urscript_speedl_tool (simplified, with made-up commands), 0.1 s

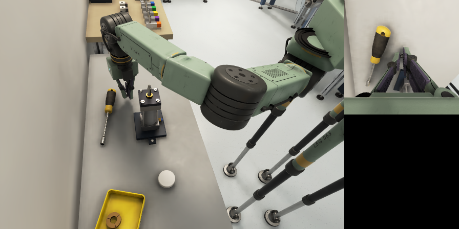R -120 536 518, 0 100 0, 88 0 47, 7. Base. Camera 584, 6 78 62, 100 -8 0

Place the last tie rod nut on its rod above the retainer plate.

speedl(in_tool([-0.004, -0.003, -0.184, 0.01, 0.02, -0.87]), a=5)
rq_move(246)
set_base([0.000, 0.000, 0.00])
